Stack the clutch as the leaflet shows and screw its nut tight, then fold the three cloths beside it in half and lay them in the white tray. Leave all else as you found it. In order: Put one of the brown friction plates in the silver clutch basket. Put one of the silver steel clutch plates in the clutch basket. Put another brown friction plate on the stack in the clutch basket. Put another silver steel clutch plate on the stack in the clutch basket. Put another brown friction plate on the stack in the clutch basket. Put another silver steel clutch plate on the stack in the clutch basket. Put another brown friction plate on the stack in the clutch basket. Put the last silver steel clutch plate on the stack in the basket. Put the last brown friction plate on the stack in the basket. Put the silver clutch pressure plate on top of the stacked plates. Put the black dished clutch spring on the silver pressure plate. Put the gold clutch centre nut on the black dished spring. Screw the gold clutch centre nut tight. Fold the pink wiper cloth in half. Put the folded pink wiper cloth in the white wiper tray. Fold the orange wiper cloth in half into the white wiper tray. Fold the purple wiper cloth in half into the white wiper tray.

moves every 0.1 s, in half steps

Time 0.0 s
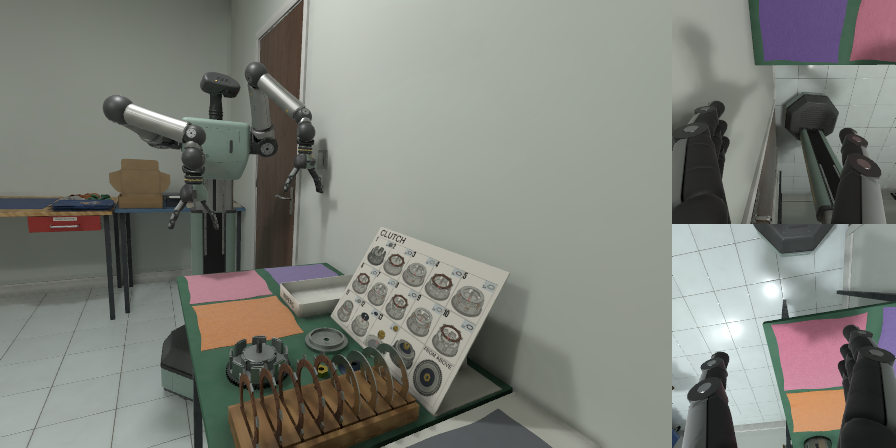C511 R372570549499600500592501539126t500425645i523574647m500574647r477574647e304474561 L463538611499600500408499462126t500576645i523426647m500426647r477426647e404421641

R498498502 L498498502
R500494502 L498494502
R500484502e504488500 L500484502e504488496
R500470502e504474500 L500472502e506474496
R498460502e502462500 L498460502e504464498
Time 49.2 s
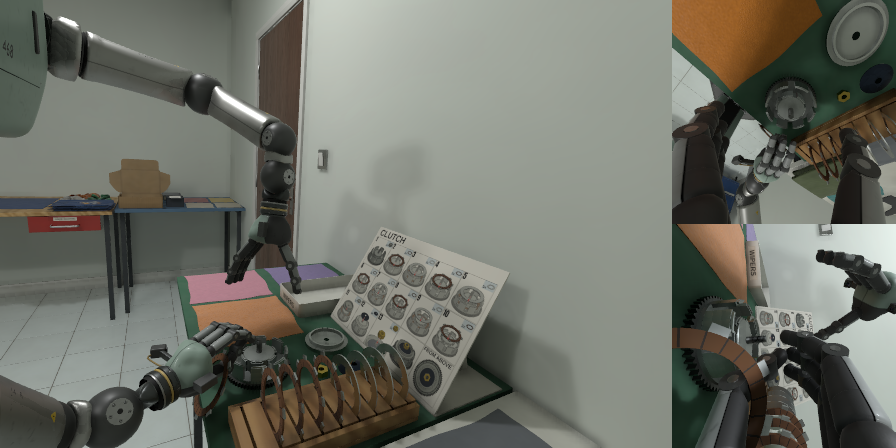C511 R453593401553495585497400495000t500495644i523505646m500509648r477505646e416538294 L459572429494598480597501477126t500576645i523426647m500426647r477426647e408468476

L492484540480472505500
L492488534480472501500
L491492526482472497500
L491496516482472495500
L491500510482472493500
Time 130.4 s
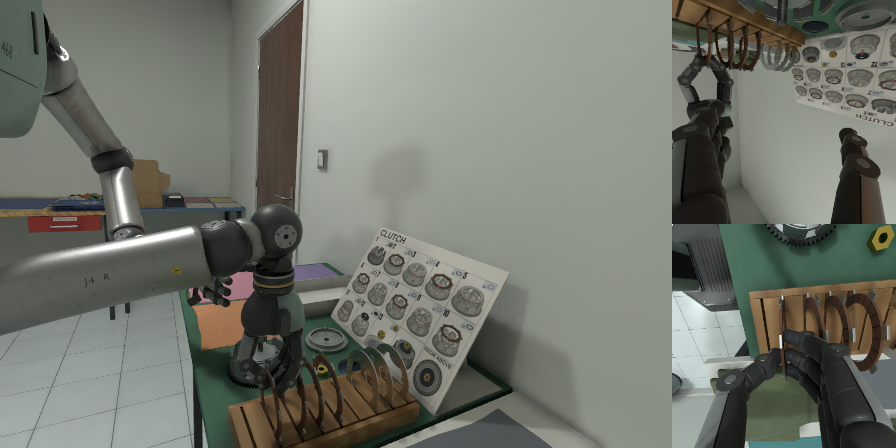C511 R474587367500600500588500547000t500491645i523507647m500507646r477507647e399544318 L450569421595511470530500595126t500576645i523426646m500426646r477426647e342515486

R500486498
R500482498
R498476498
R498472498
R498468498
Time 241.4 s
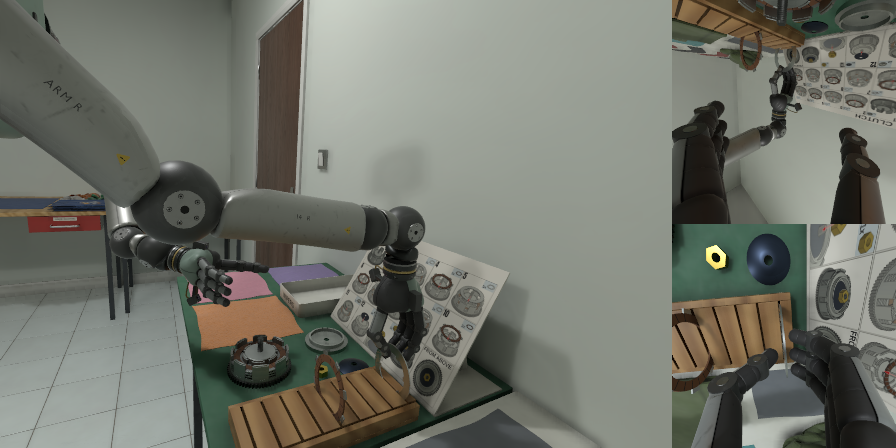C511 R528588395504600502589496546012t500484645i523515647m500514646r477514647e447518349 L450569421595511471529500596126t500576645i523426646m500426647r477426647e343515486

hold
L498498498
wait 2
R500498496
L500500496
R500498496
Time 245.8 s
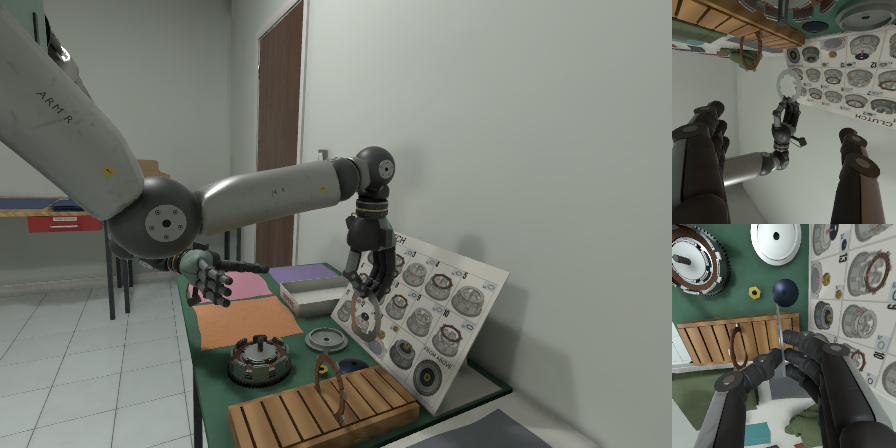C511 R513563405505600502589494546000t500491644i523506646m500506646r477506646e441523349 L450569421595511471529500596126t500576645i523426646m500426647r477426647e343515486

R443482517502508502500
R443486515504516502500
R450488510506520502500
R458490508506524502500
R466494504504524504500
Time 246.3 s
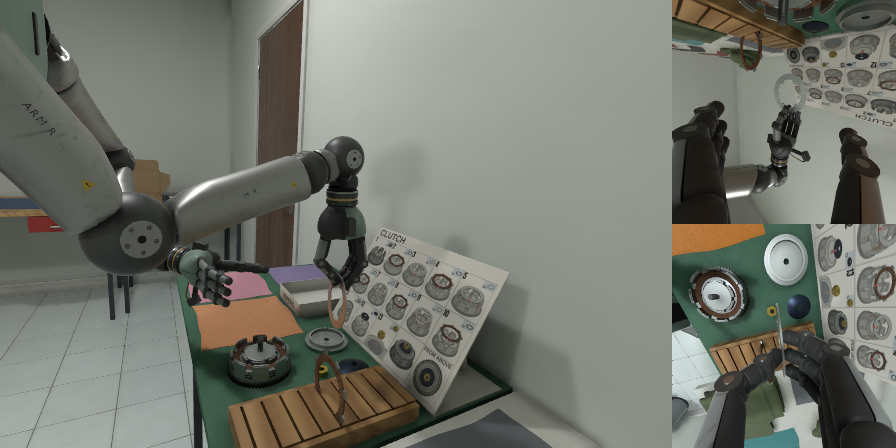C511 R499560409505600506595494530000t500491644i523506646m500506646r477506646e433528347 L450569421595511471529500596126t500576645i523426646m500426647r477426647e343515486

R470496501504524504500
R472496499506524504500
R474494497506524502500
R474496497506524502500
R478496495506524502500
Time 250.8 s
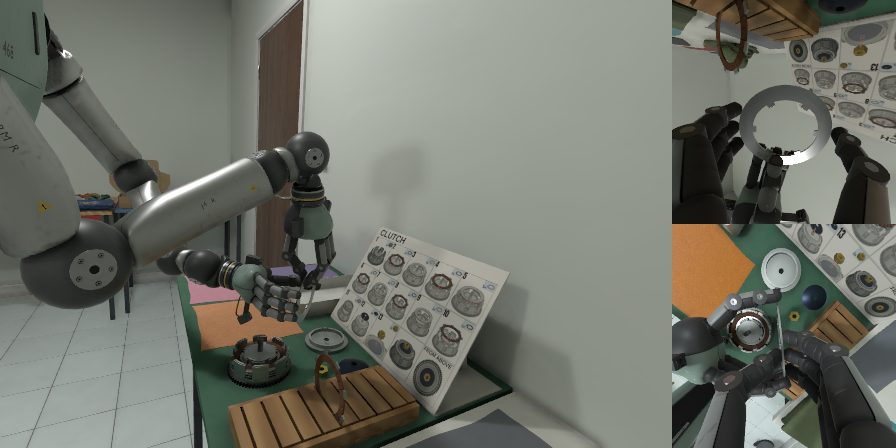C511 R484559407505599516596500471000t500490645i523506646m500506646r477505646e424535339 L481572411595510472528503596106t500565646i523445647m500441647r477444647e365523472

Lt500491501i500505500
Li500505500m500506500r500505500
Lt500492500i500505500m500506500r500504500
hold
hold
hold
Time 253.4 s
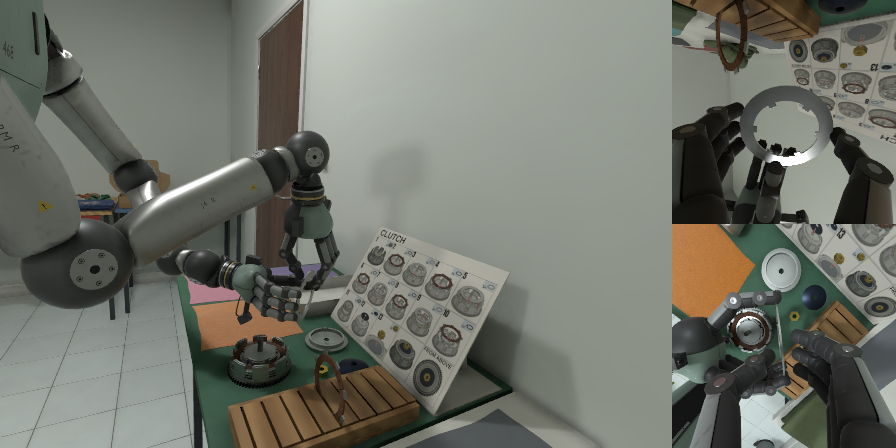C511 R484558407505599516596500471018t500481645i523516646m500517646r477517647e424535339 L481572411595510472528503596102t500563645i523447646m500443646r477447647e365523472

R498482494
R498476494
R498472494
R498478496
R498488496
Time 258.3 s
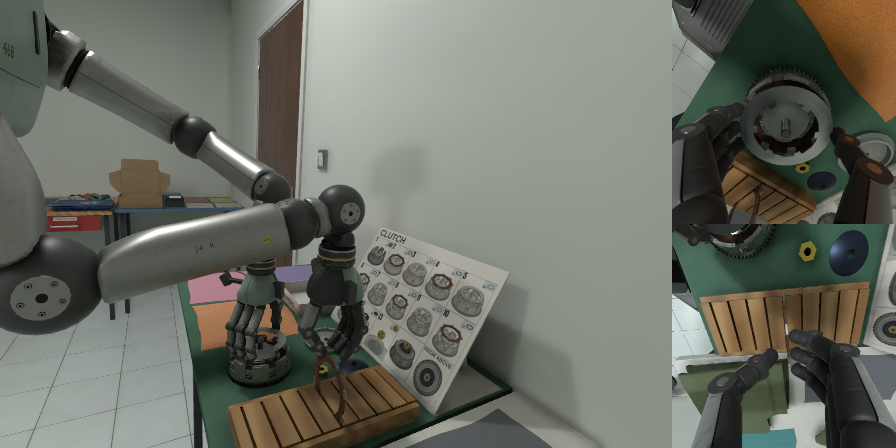C511 R497580378500600500589500546013t500484645i523515646m500515647r477515647e422538330 L460598414501600499541501591102t500563645i523447646m500443646r477447647e409496458

hold
L498498500
L498500500
L498502498
L498504498
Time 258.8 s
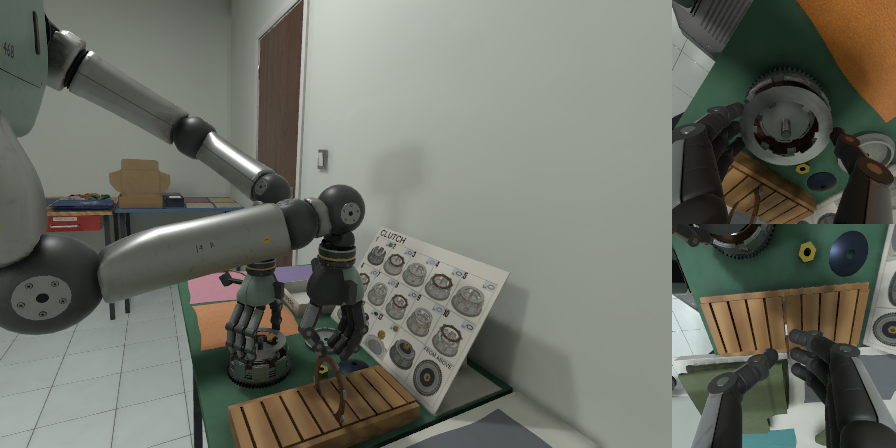C511 R497580379500600500589500546013t500484645i523515646m500515647r477515647e422538330 L460599414501600499541501591102t500563645i523447646m500443646r477447647e409496458

L498504500
L498504500
L498504500
L496504500
hold
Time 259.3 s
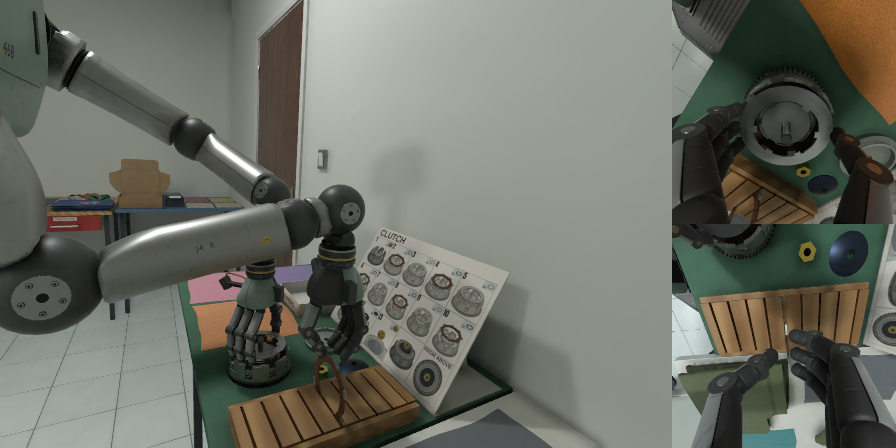C511 R497580379500600500589500546013t500484645i523515646m500515647r477515647e422538330 L460601414501600499541501591102t500563645i523447646m500443646r477447647e409497458

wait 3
Lt500496501i500501500m500503500r500501500
Lt500501500i500500501m500500501r500500501
Li500499500m500499500r500499500
Lm500499500
Lt500501500i500499500m500499500r500499500
Lt500501500i500498500m500499500r500498500
Lt500504500i500492500m500495500r500492500
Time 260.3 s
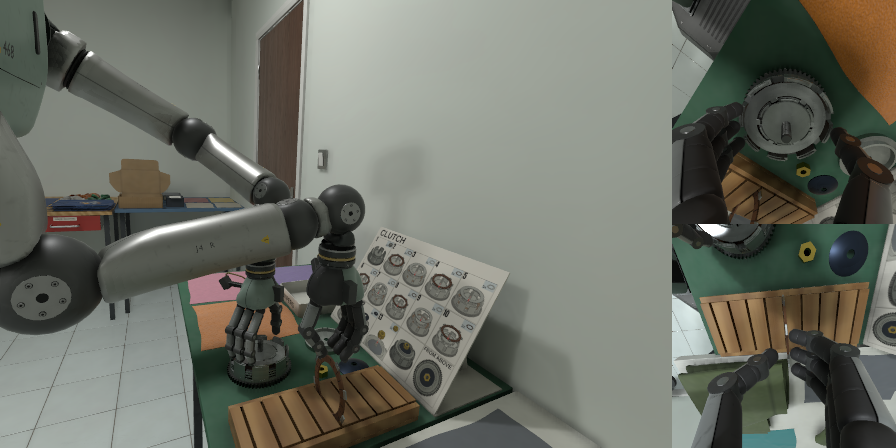C511 R497580379500600500589500546013t500484645i523515646m500515647r477515647e422538330 L460600414501600499541501591106t500565645i523446647m500441646r477445647e409497458

Li500490500m500495500r500491500
Lt500501500
Lt500499500i500496500
hold
Lt500499500
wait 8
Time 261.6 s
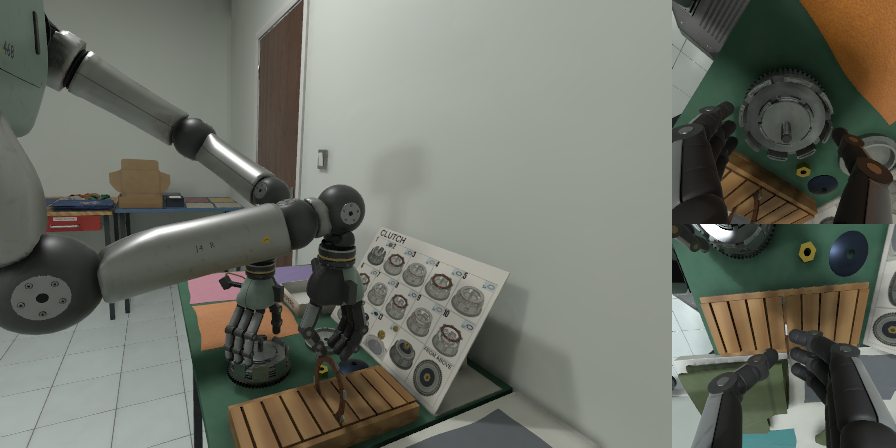C511 R497580379500600500589500546013t500484645i523515646m500515647r477515647e422538330 L460600414501600499541501591112t500566644i523436647m500436647r477436647e409497458

L498476500t500503501i500497500m500496500r500496500
R498500500500500498500 L498452500500498498500t500506501i500493500m500493500r500493500
L496432502498498494500t500509500i500491500m500494501r500493500
R498502500502500498500 L492422502496500490500m500494500r500493500e494462544
R498502502 L490434506493500482500m500496500r500496500e475466563
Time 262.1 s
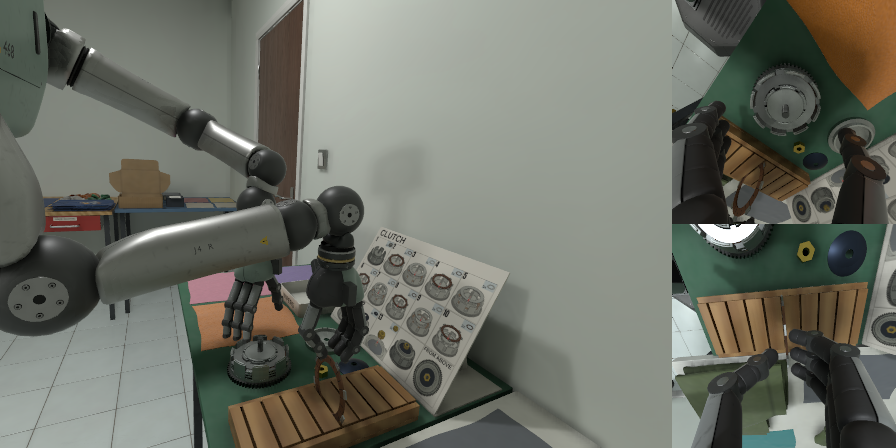C511 R497580379501600501589498546013t500484645i523515646m500515647r477515647e421538330 L460585414507600497540500592126t500575645i523427646m500428647r477427647e408491465

R498502502502500498500 L485458511489500473500i500499500e450488575
R498502502 L483472511484498469500
R496502502500500496500 L482478509484498469500
R498502500 L484482509484500467500
R500504498502500498500 L486484509484500467500
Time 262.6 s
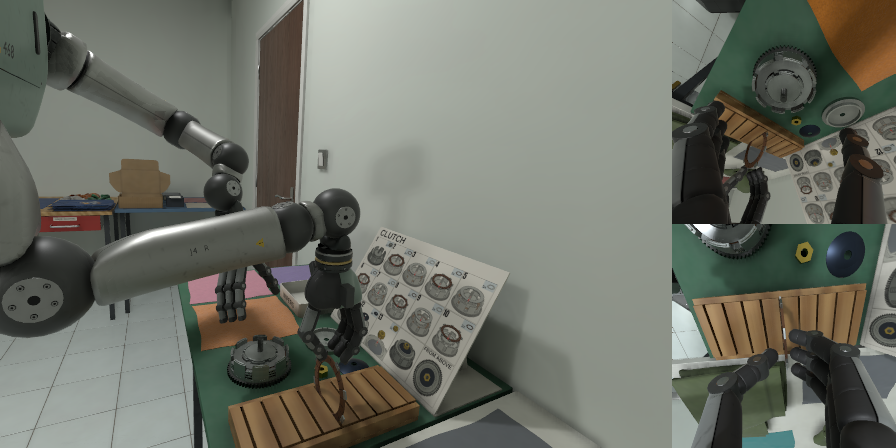C511 R497581379504600501589496546013t500484645i523515646m500515647r477515647e421539329 L456578417536592484539500592126t500576645i523426646m500426646r477426647e390491485

R500504500502500498500 L484486507484498467500
R498504500 L484486507486498467500
R498504498 L486488507486498467500
R500504498502500498500 L488488507486498465500
R500504498 L488486505486498465500
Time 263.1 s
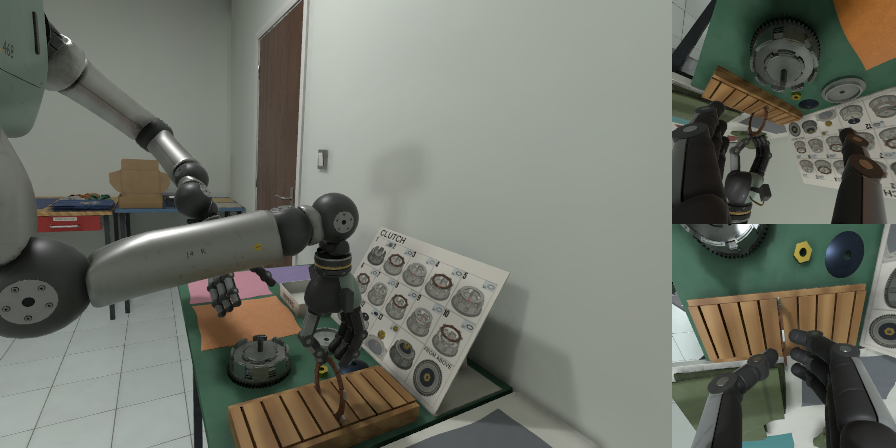C511 R497583379505600503589494546013t500484645i523515646m500515647r477515647e420539329 L453574419562574475537500593126t500576645i523426646m500426646r477426647e366495495

R498504498 L490486504486498465500
R498504498 L490488502486496465500
R498504498500500498500 L492488502486496465500
R498504498 L492490502486496465500e464524492
R500506498 L492492504486496465500
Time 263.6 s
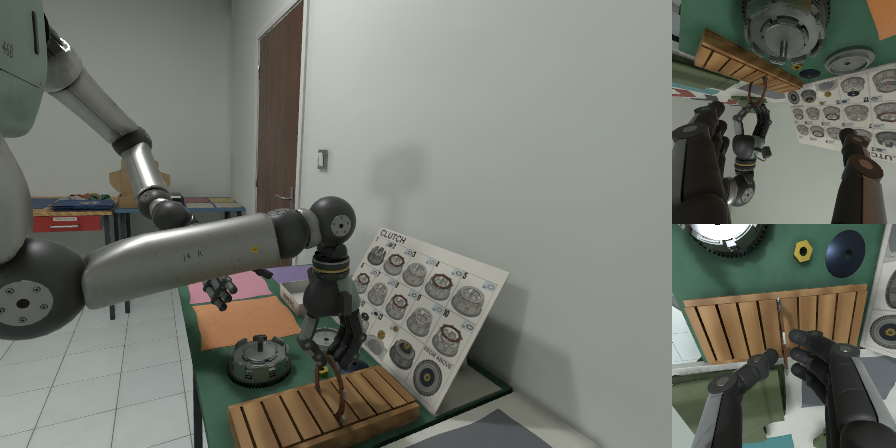C511 R497584379506600503588493546013t500484645i523515646m500515647r477515647e419539329 L451571420583547470534500594126t500576645i523426646m500426646r477426647e350501495

R500506498 L492492502488496465500
R500504498 L494492500488494465500
R498504498 L494494500488494465500
R498504498 L494498500488496467500
R498504498 L496498498491496474500
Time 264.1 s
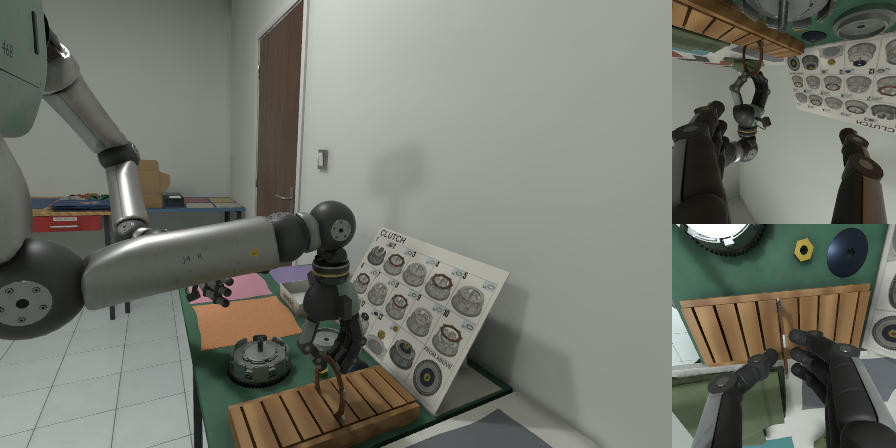C511 R497586379506600503589493546013t500484645i523515646m500515647r477515647e419539329 L450569421594516470530500595126t500576645i523426646m500426646r477426647e345511489

L498498498493496484500
L498498498498498492500
L498500498
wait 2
L500498498
hold
R500498496 L500498496
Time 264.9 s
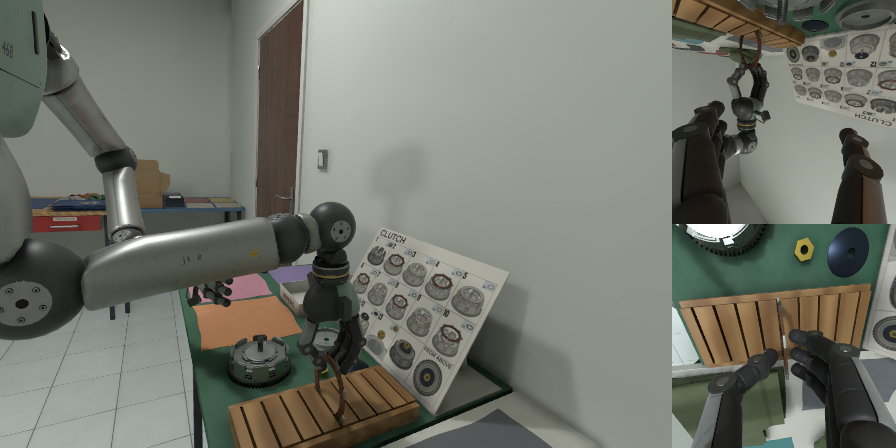C511 R497586379506600503589493546013t500484645i523515646m500515647r477515647e418539329 L450569421595510471529500596126t500576645i523426646m500426646r477426647e344515486

L500498496
hold
L500498498
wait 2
Rt500503500i500497500m500496500r500497500
Rt500504500i500495500m500495500r500495500
Rm500494500
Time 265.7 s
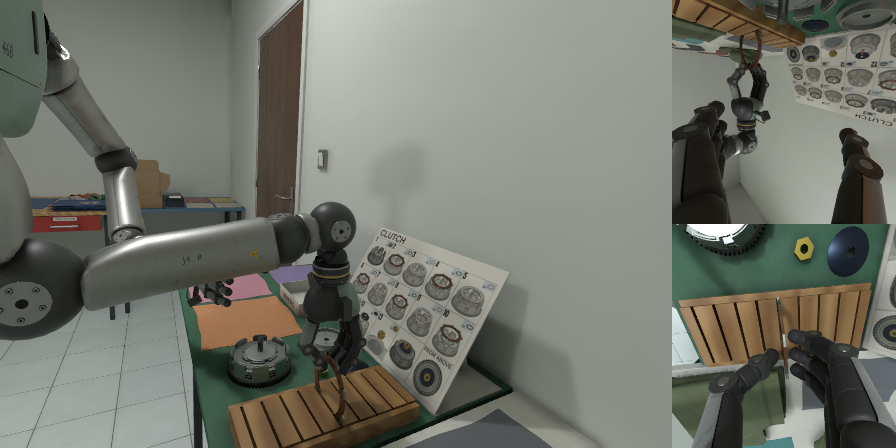C511 R497586379506600503589494546009t500486645i523513647m500513647r477513647e418539329 L450569421595510471529500596126t500576645i523426646m500426646r477426647e344515486

Rt500504500i500495500m500494500r500495500
Rt500504500i500495500m500494500r500495500
Rt500504500i500495500m500495499r500495500
Rt500500501i500498500m500499499r500498500
Rt500503498i500499499m500498498r500499499
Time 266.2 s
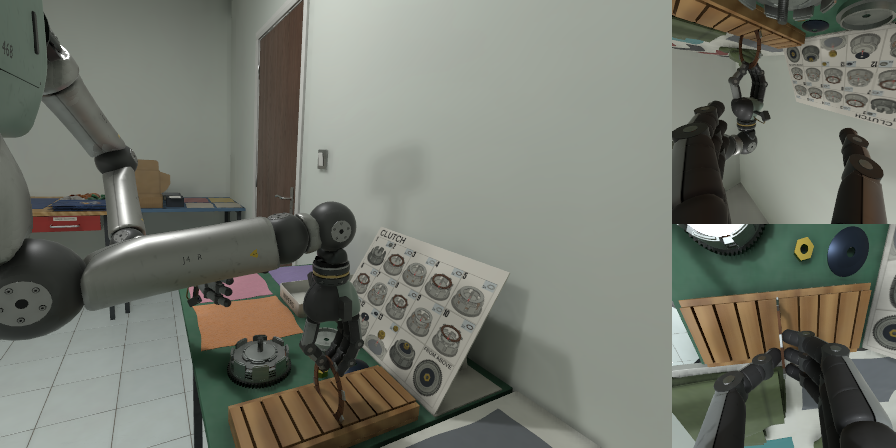C511 R497586379506600503589493546001t500489645i523507647m500507647r477507647e418539329 L450569421595510471529500596126t500576645i523426646m500426646r477426647e344515486

Rt500508496i500498498m500496498r500497498
Rt500511495i500496498m500494498r500496498
Ri500496498r500496498
Rt500509496i500495498
Rm500494498r500495498
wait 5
R498496498
R498492498
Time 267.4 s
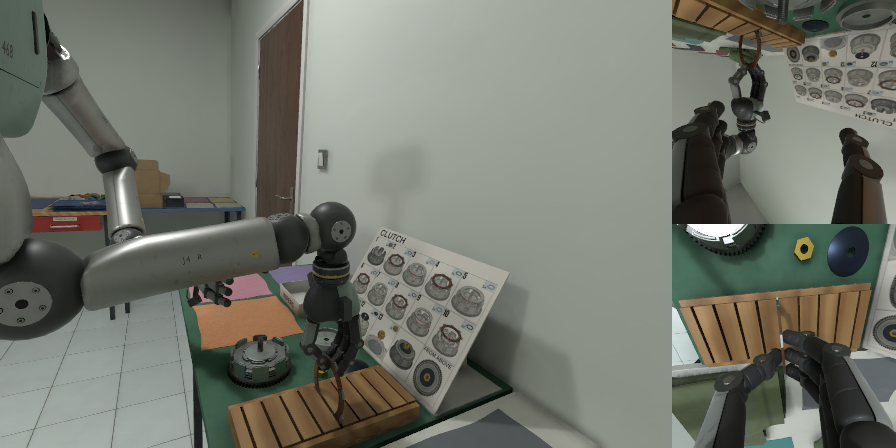C511 R497586379506600503589493546000t500490644i523507646m500507647r477507646e418539329 L450569421595510471529500596126t500576645i523426646m500426646r477426647e344515486

R500488498
R500482498
R500476498
R498472498
R498466498502500498500
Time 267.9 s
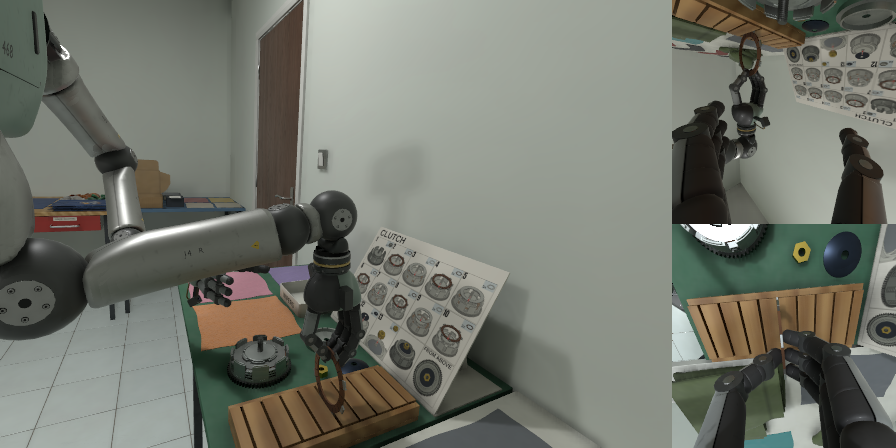C511 R497581379506600503588493546000t500490644i523507646m500507647r477507646e419539329 L450569421595510471529500596126t500576645i523426646m500426646r477426647e344515486

R498460502
R489458515502500498500
R481456531
R476460541502498498500
R472466547502500498500
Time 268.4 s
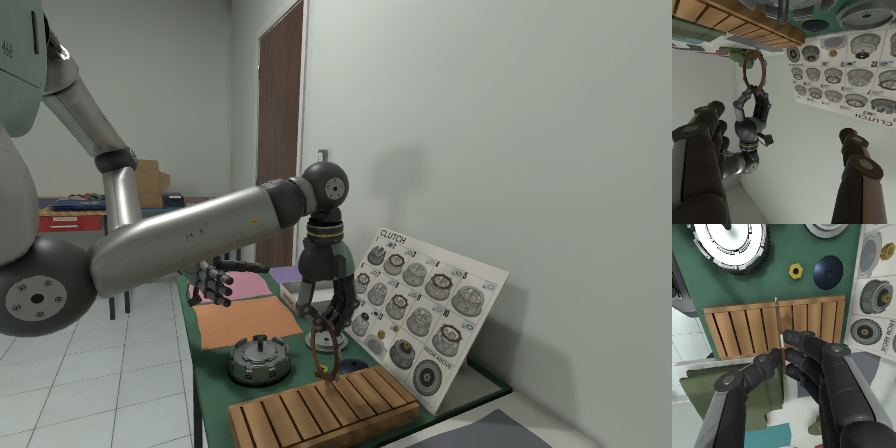C511 R494570385508600504588491546000t500490644i523507646m500506647r477507646e421538330 L450569421595510471529500596126t500576645i523426646m500426646r477426647e344515486

R470470550502500498500
R470472550502500498500
R474474547502506500500
R476474543504514502500
R482480533506520504500
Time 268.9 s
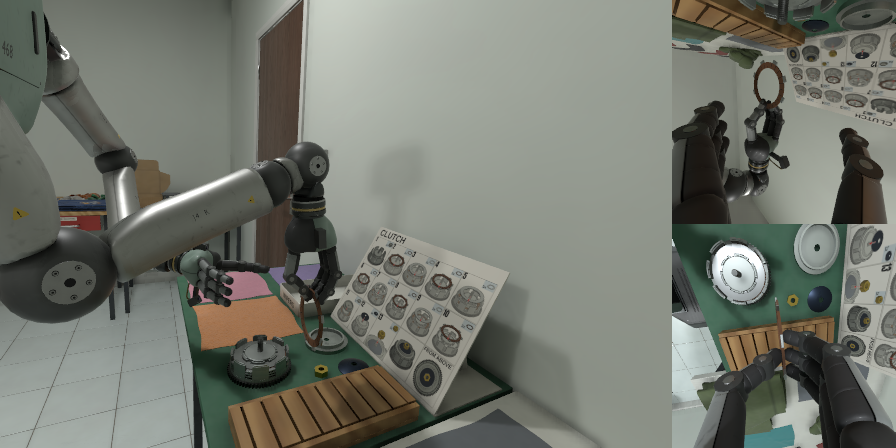C511 R486563399509599506590489541000t500490644i523507646m500506647r477507646e423537334 L450569421595510471529500596126t500576645i523426646m500426646r477426647e344515486

R487484525506522504500
R491488516506524504500
R495490512506526504500
R496492508506526504500
R496494508506524504500
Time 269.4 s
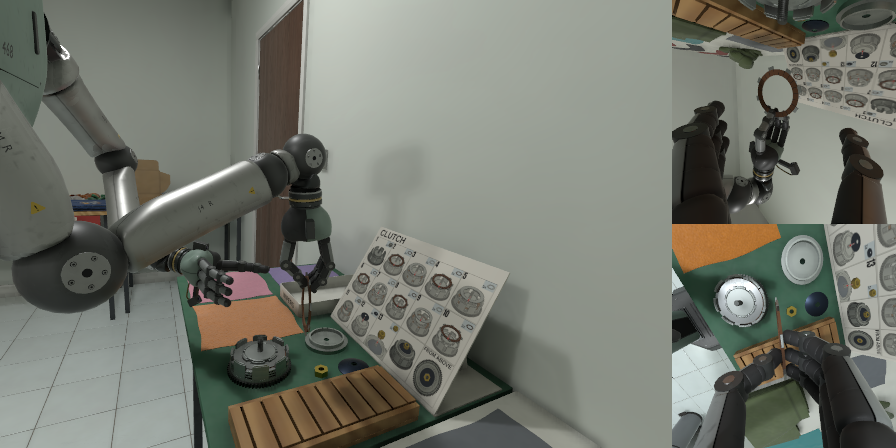C511 R484560404508599509598491519000t500490644i523507646m500506647r477507646e424536337 L450569421595510471529500596126t500576645i523426646m500426646r477426647e344515486

R496494506506524504500
R498496504506524504500
R498496504504524504500
R498496502504524504500
R500496502506524504500
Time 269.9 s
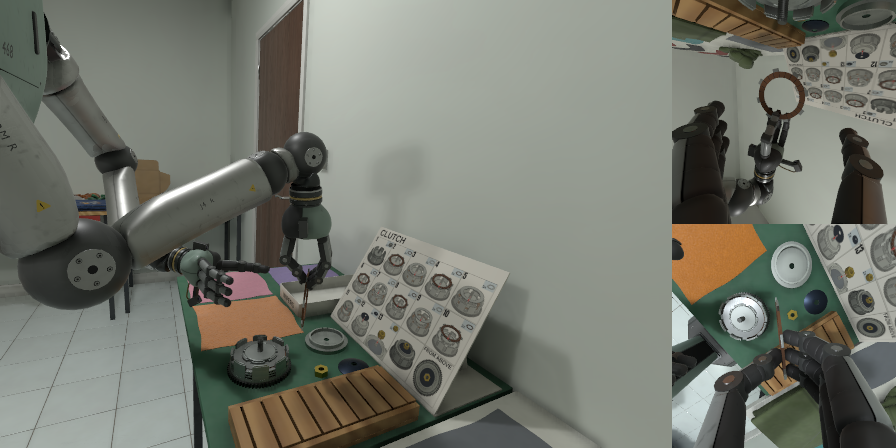C511 R484559407506599513600494495000t500490644i523507646m500506647r477507646e424535338 L450569421595510471529500596126t500576645i523426646m500426646r477426647e344515486

R500498502506526504500
R500498500504526504500
R500498498504524504500
R500498498504518504500
R500498498504510502500
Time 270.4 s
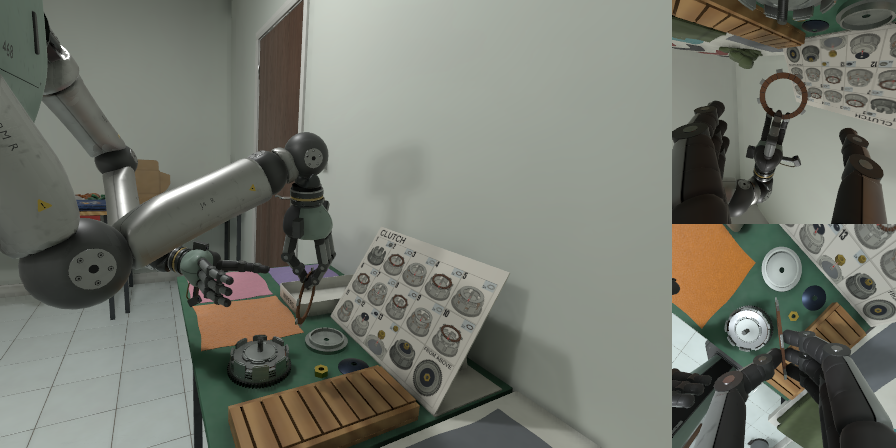C511 R484559407506599516596499473000t500490644i523507646m500506647r477507646e424535338 L450569421595510471529500596126t500576645i523426646m500426646r477426647e344515486

R500498498502506500500
R498498498500502500500
hold
hold
L517502489506500498500
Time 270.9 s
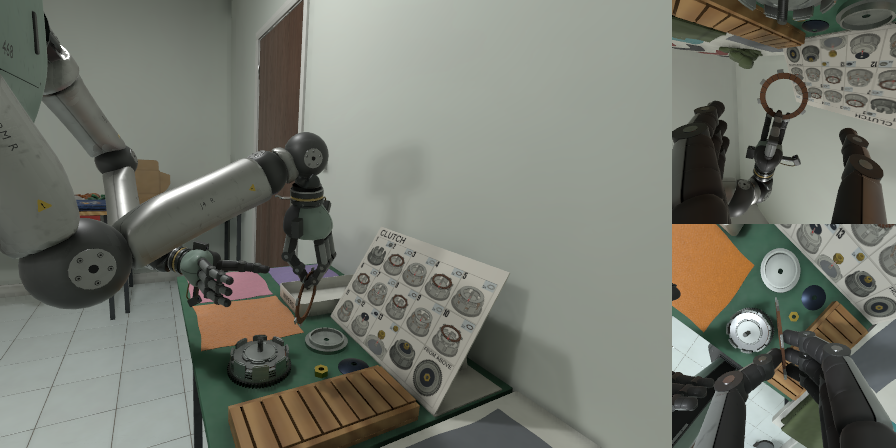C511 R484559407506598516596499471000t500490644i523507646m500506647r477507646e424535338 L450569421595510471529500596126t500576645i523426646m500426646r477426647e344515486

L537504482514502495500
L553504477518502495500
L565506473520500495500
L571506471518500495500e561516471
L569506473512500497500
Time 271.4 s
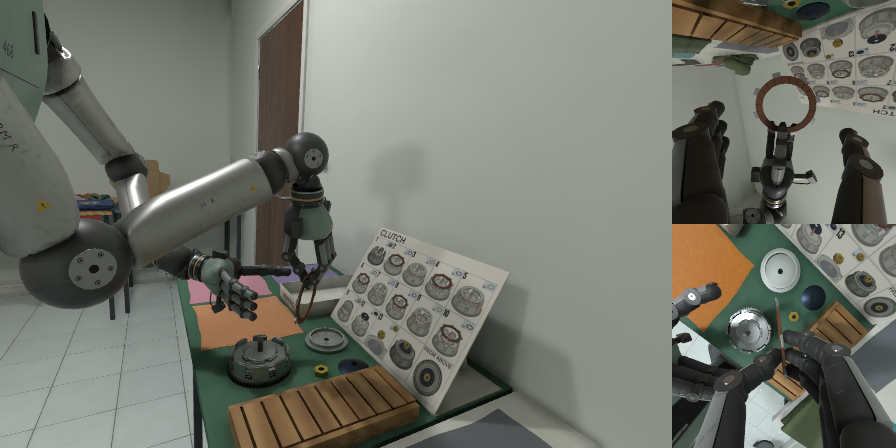C511 R485559407506598516596499471000t500490644i523507646m500506647r477507646e424535338 L465571415595510472530485594126t500576645i523426646m500426646r477426647e356519480

L571506475506500500500
L567506477
L551502483
L531502488
L516500493
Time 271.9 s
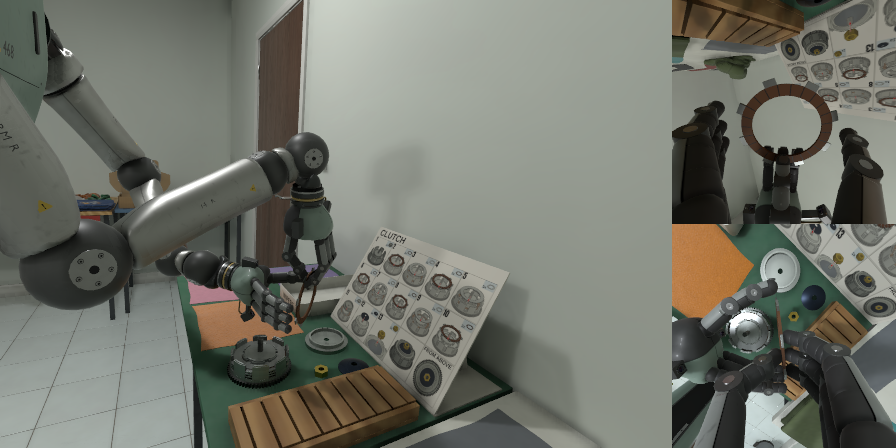C511 R485559407506598516596499471000t500490644i523507646m500506647r477507646e424535338 L481573411595510472529482594126t500576645i523426646m500426646r477426647e367522472

hold
hold
hold
Rt500510496i500496499r500496499
L496500498
hold
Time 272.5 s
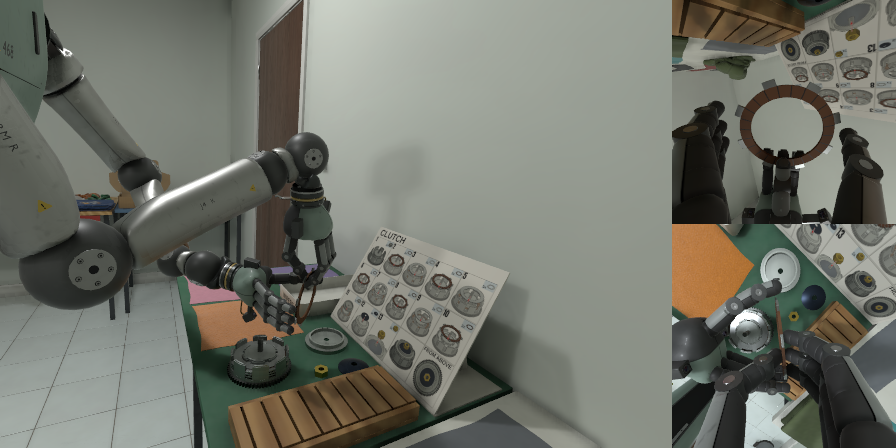C511 R485559407506598516596499471000t500491644i523507647m500507647r477507647e424535338 L482573410595511472529482594126t500576645i523426646m500426646r477426647e368522472

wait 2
Lt500496500i500504500m500504500r500504500
L498498500500498500500t500492500i500507500m500507500r500507500
Lt500489500i500510500m500510500r500510500
Lt500489500i500510500m500510500r500510500
Lt500491500i500511500m500511500r500511500
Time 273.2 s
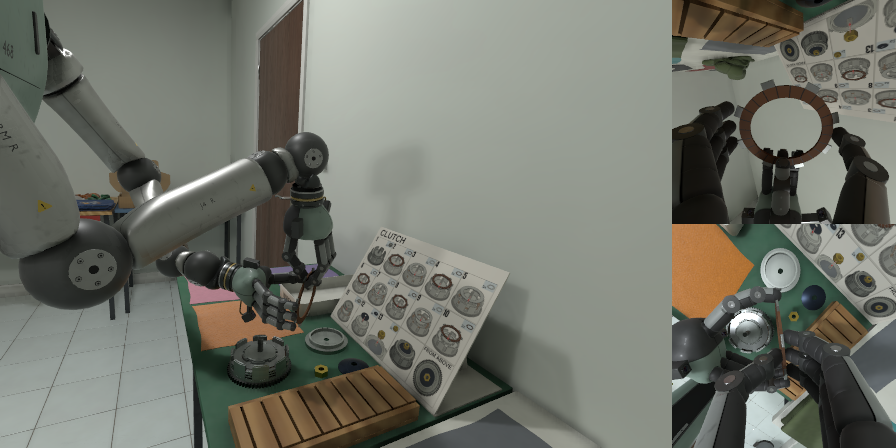C511 R484559407506598516596499471000t500491644i523507647m500507647r477507647e424535338 L482573411596511473529482594109t500565645i523438647m500438647r477438647e367522472

Lt500497501i500511500m500511500r500510500
Lt500502501i500499500m500498500r500499500
Lt500497502m500496500r500499500
Lm500497501
L500498498t500493501i500505500m500503500r500504500
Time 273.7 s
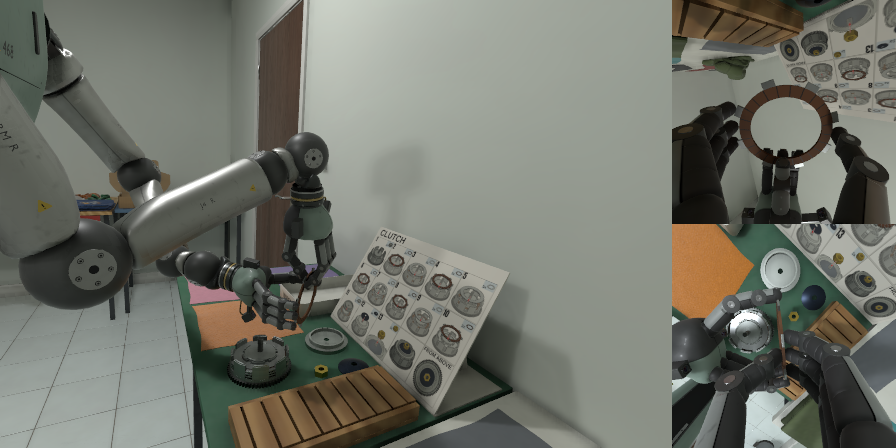C511 R484559407506598516596499471000t500491644i523507647m500507647r477507647e424535338 L482573411596511473529482594108t500565646i523438647m500439647r477438647e367522472

hold
Lr500505501
Lt500494501i500504501m500502500r500505501
Li500503501
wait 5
Rt500505498i500497499m500497499r500498499
Rt500499500i500499500m500499500r500499500
Ri500501500m500501500r500501500
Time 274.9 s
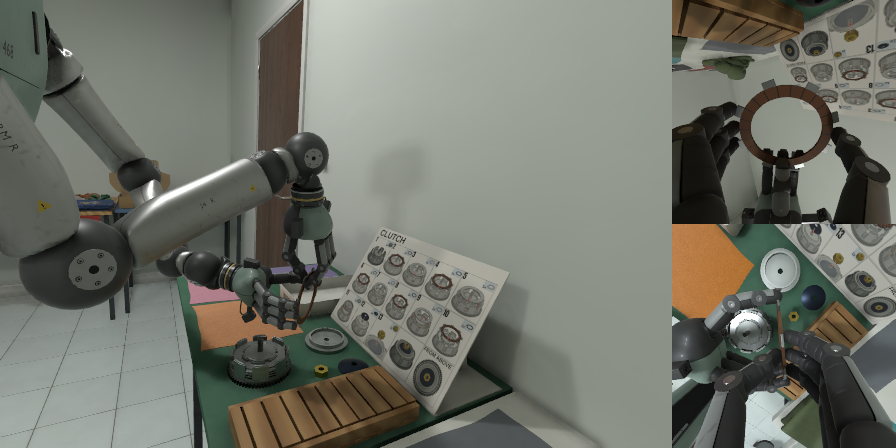C511 R484559407506598516596499471000t500489645i523508647m500507647r477507647e424535338 L482573411596511473529482594105t500565645i523440647m500442647r477439647e368522472

hold
Rt500500499i500502500m500502500r500502500
Rt500499500r500502500
Rt500495500i500505500m500505500r500505500
Rt500491500i500508500m500508500r500508500
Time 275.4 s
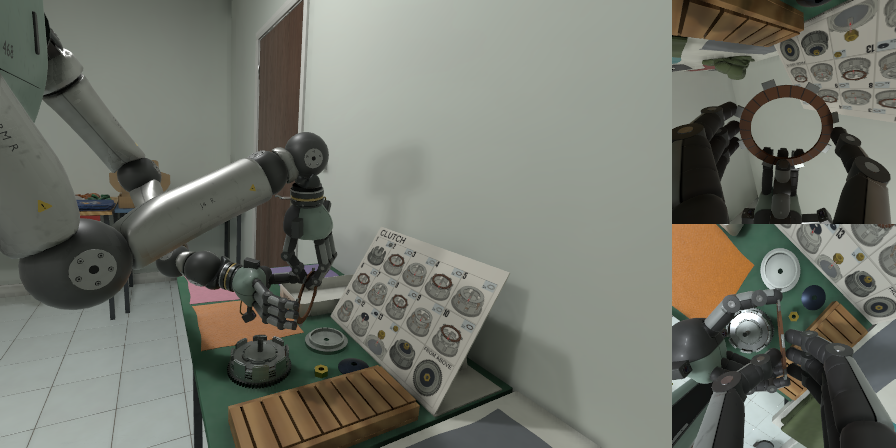C511 R484559407506598516596499471006t500487645i523511647m500511647r477511647e424535338 L482573411596511473529482594105t500565645i523440647m500442647r477439647e368522472

Rt500493500
Rt500496500r500505500
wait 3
Rm500500499
R500496498
R498494498
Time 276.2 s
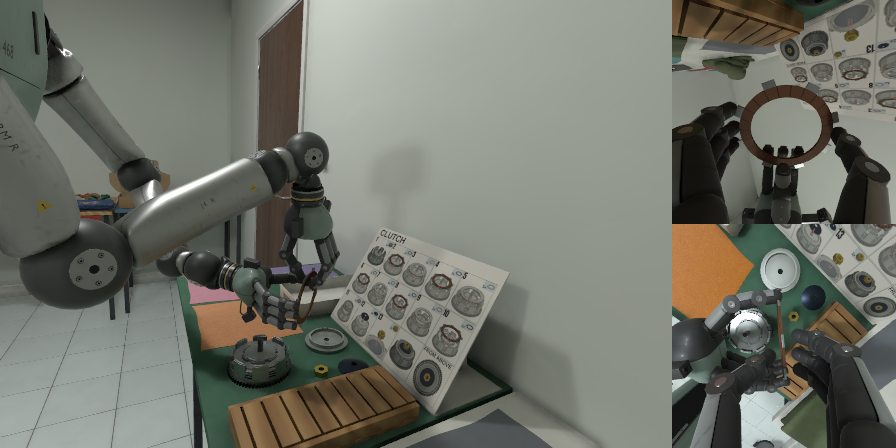C511 R485559407506598516596499471017t500482645i523517647m500516646r477517647e425535338 L482573411596511473529482594105t500565645i523440647m500442647r477439647e368522472

R498488496
R498482494
R498476494
R498472494
R498478496
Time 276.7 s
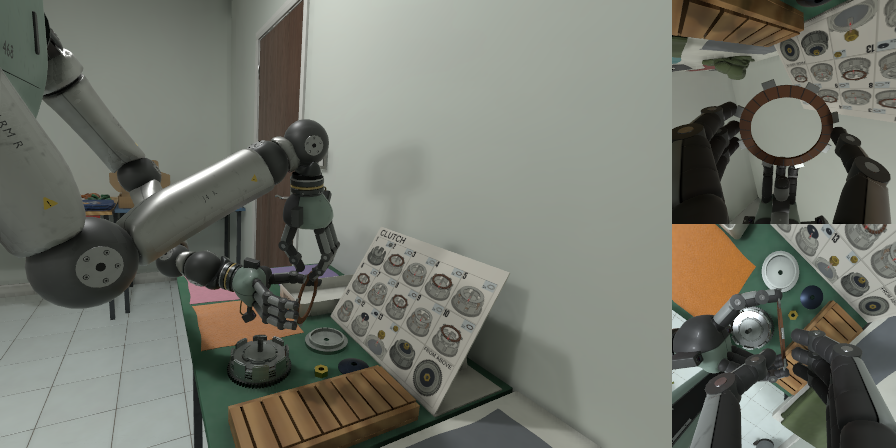C511 R484554406506598516596499471017t500482645i523517647m500517646r477517647e427535338 L482573411596511473529482594105t500565645i523440647m500442647r477439647e368522472

R498490496
hold
hold
hold
R502498494502496500500 L494496500500500508500
R508500490502492500500 L490496500499500516500
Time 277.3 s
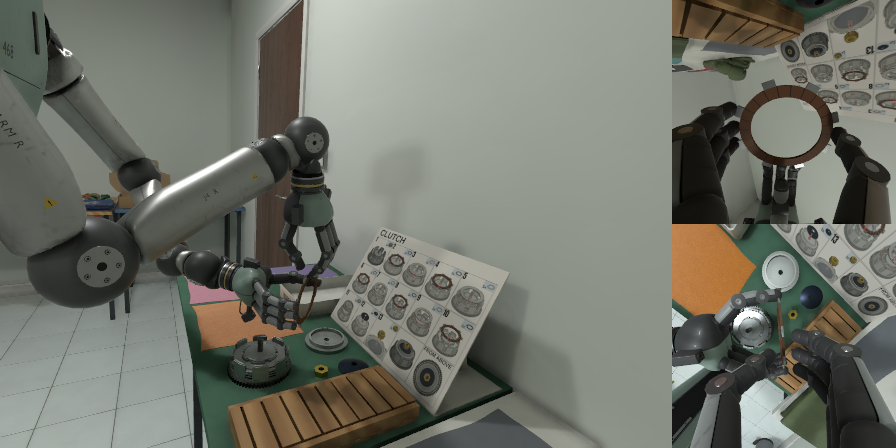C511 R485553406506598517596499472017t500482645i523517647m500517646r477517647e427535338 L481573411595513473529483594105t500565645i523440647m500442647r477439647e367522473

R511500487502488500500 L488498503499500522500
R513500485502486500500 L488498503499500528500
R515500485502484500500 L488498505501500530500e508462536
R515502485502484500500 L486500503501502530500
R517504485502484500500 L484502503502502532500
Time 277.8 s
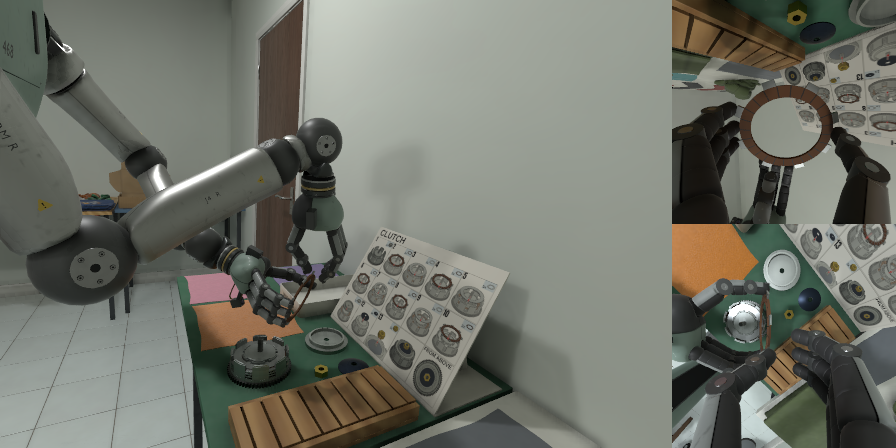C511 R489554403503598519599500485017t500482645i523517647m500517646r477517647e425535340 L478573412589536473533491594105t500565645i523440647m500442647r477439647e368513482

R517506485502484500500 L484502503504502532500
R517504487502484500500 L486502501505502530500
R517506487502486500500 L486502503505502530500
R517508485500486500500 L484504503505502530500
R519508485500484500500 L484504503507502530500
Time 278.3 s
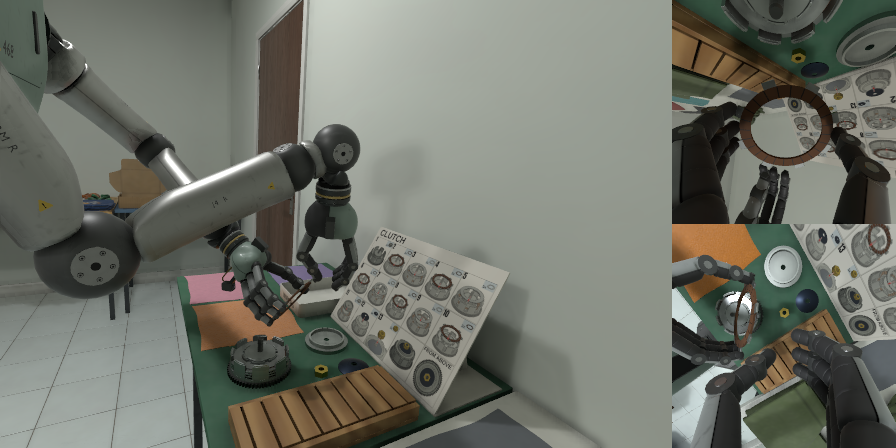C511 R494556399500598521600500500017t500482645i523517647m500517646r477517647e425534342 L474575413574561473535498593105t500565645i523440647m500442647r477439647e371506487

R519508487500484500500 L484506499507504530500
R519508489500484500500 L484506501509504530500
R519510489500484498500 L482508501511504529500
R519510489500484498500 L484506499511504529500
R520512491500486498500 L484506499513506529500
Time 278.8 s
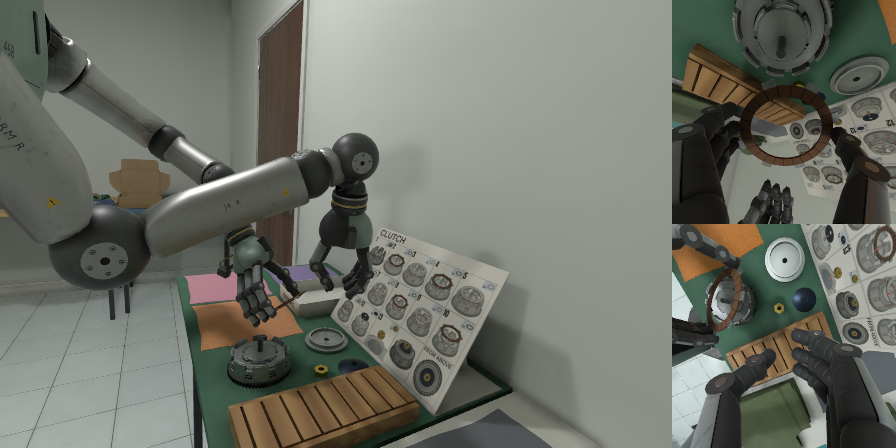C511 R500559397497598520599500515017t500482645i523517647m500517646r477517647e427532345 L469578413554581477539500592105t500565645i523440647m500442647r477439647e381500485

R522514491498486498500 L484504499513506527500
R522518493496484498500 L482506499515506527500
R522518493494486498500 L482506499515508527500
R520520493494488498500 L484506499515508527500
R520522495492486496500 L484508499515508527500
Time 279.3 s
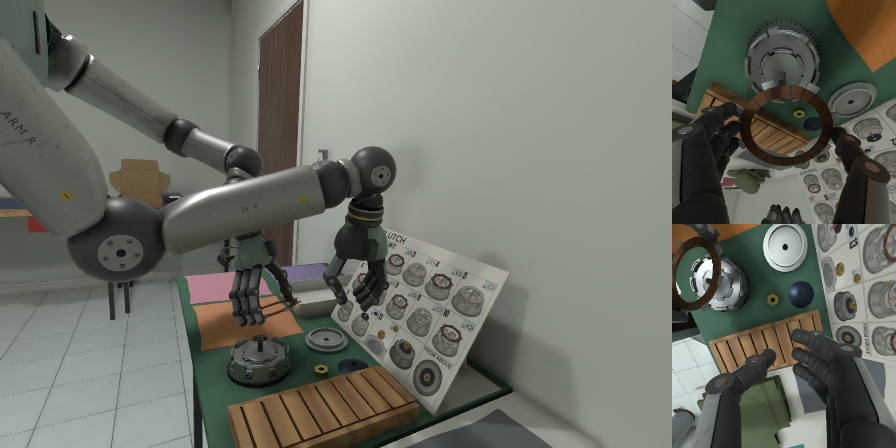C511 R506564395495599515596500529017t500482645i523517647m500517646r477517647e432530346 L465580414531594486545498589105t500565645i523440647m500442647r477439647e394496478

R520522497492486496500 L484510497515508527500
R518522497492488496500 L484512497515508525500e556480451
R518522497492488494500 L484516499515508525500e556474449
R518524497490488494500 L484524499515508525500e553476443
R520524499490488496500 L488546499513506519500e537496444
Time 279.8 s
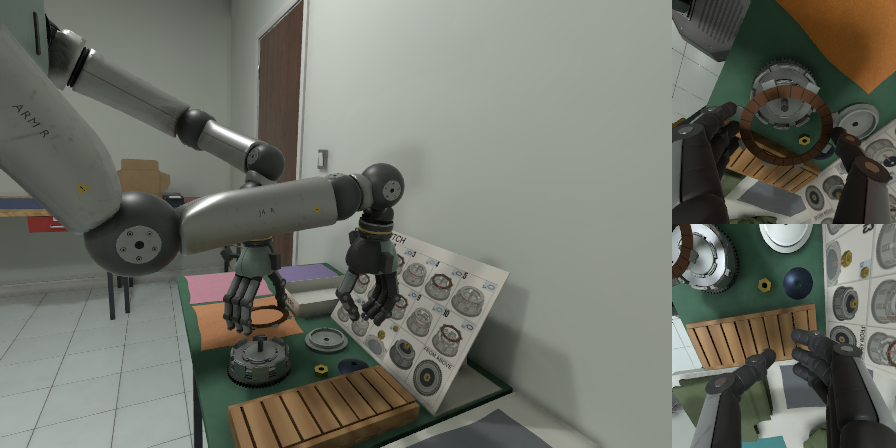C511 R512571394498600506591500540017t500482645i523517647m500517646r477517647e437527345 L460585414506600498552498585105t500565645i523440647m500442647r477439647e409491465

R518524501492490496500 L492564498509504512500
R512518501494492496500 L496556500
R506510502494494496500 L496538500
R502502500 L496518500
R498500498
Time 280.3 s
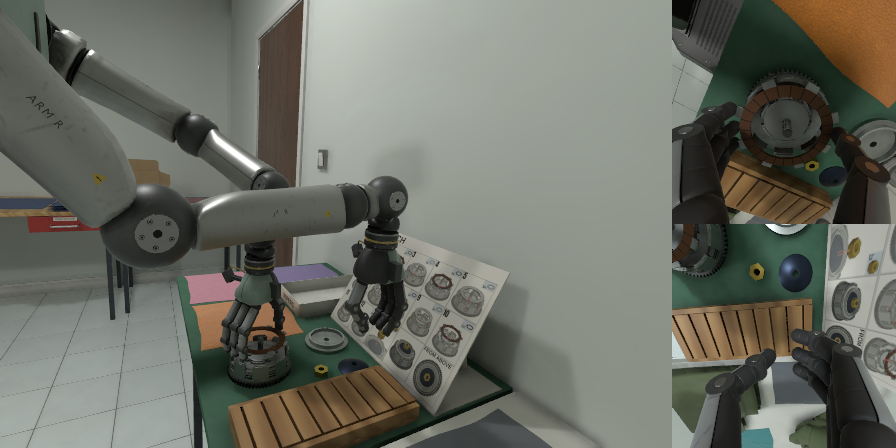C511 R516576394500600500589500546017t500482645i523517647m500517646r477517647e440525345 L459598414500600502554498584105t500565645i523440647m500442647r477439647e411495457

hold
hold
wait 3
L498498500
R496496500 L498498502
R496496502
